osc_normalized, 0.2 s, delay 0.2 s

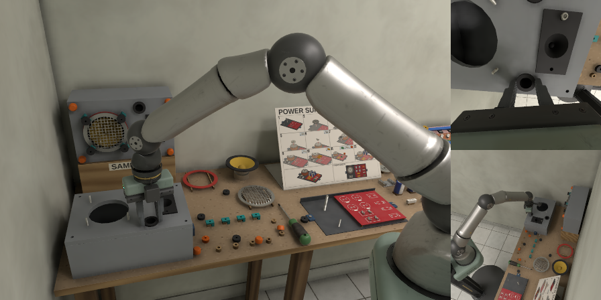R 662 10 135, 0 0 -100, -73 -69 0, 34. Base. Camera 296 597 670, 26 -85 -45, -95 -31 4

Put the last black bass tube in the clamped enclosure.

[0.000, 0.002, -0.025, 0.000, 0.000, 0.000, 0.64, 0.000, 0.000, 0.000]
